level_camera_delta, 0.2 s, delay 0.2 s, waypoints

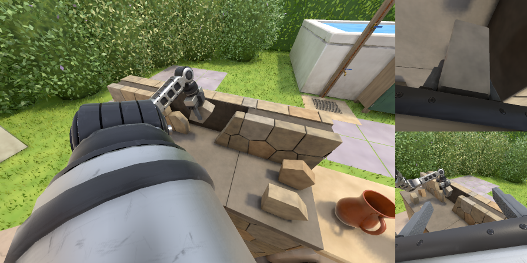R 360 54 -14, -37 7 93, 87 -33 37, 110. L 21 395 549, 37 93 2, 36 -16 92, 52. Base. Head 63 43. Camera 1358, 0 69 72, 100 0 0

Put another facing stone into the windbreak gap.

R500500499500500500500 L553563497490502497484 B500500501 E498499
